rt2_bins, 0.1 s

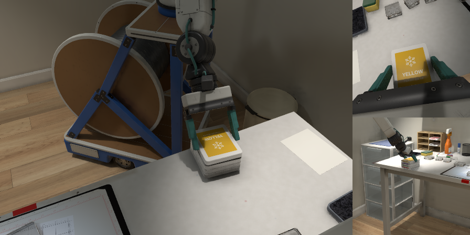R 561 -714 62, 40 -53 -74, -80 -60 0, 93. Camera 657 -1279 607, -25 72 -64, 95 33 0

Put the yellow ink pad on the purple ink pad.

0 128 128 128 128 128 128 52
